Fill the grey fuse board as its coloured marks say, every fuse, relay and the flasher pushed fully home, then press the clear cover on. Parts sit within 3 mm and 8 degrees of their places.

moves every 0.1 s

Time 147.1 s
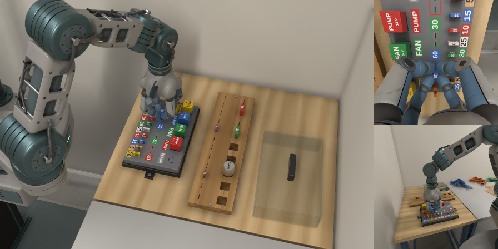C549 R483743474500600500448500585009t500486655i514500656m500514657r485500656e440640431

R500507500
R500510499
R500512499
R500513499500501500500
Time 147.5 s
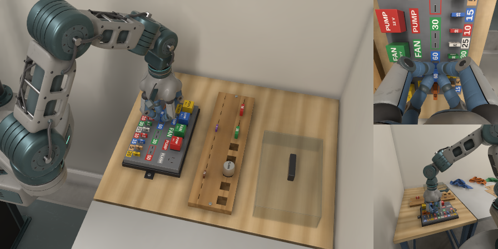C549 R483746474500600500448500585009t500486655i514500656m500514657r485500655e441641431

R500514499t500531477
R500513500
R500513500
R500513500
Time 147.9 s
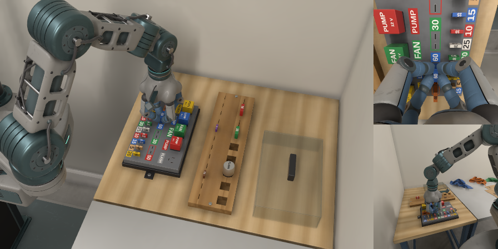C549 R483747473501600501448499585009t500486655i514500656m500513656r485500655e441641432

hold
hold
R500506500t500517490i474500483m500473482r525500483
R500500500t500499500i500500501m500500501r501500500
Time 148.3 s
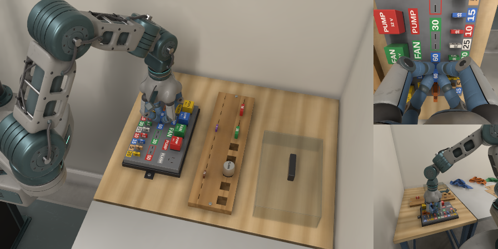C549 R483747473500600501448499585010t500485656i515500656m500514656r485500655e441641431

R500499500t500498500i502500500m500502500r498500500
R500499500t500496500i504500500m500504500r496500500
Ri503500499
R500498501m500502499
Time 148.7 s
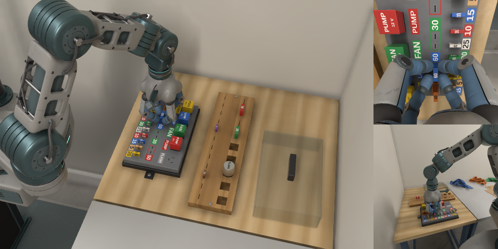C549 R483746473500600500448500586018t500481656i518500656m500518657r481500656e441641431

R500495500i501500499
R500492500
R500488500
R501485500i501500500m500503500
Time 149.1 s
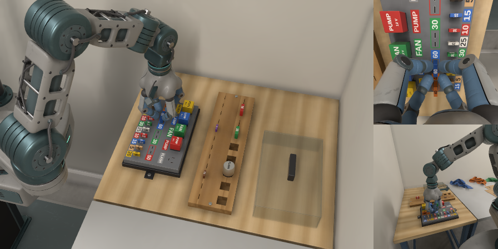C549 R483742473500600500448500586019t500480656i519500655m500519656r480500656e440640430

R504486499t500498501i503500501m500504501r498500501
R510489498t500497501i503500502r497500501
R527494494t500497501i503500502
R546498490t500498501m500502501r498500501
